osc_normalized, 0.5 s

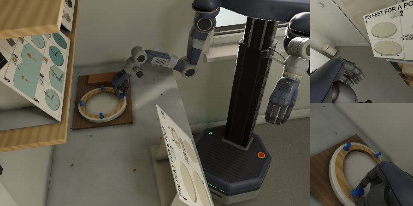R 418 -494 70, 3 -1 -100, 79 -62 3, 1, tips 15 35 124, 17 56 125, 7 45 63, -10 43 56, -22 42 51. L 433 230 321, 0 0 -100, -100 0 0, 45, tips 15 -17 124, 21 -77 125, 4 -77 125, -13 -77 121, -27 -79 109. Base. Camera 1242 324 1088, -58 -43 -69, -55 83 -5

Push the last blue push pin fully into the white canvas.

[-0.005, 0.004, -0.109, 0.000, 0.000, 0.000, 1.00, 0.000, 0.000, 0.000, 0.000, 0.000, 0.000, 0.000, 0.000, 0.000, 0.000, 0.000, 0.000, 0.000, 0.000, 0.000, 0.000, 0.000, 0.000, 0.000, 0.000, 0.000, 0.07, 0.000, 0.000, 0.000, 0.000, 0.000, 0.000, 0.000, 0.000, 0.000, 0.000, 0.000, 0.000, 0.000, 0.000, 0.000, 0.000, 0.000, 0.000]
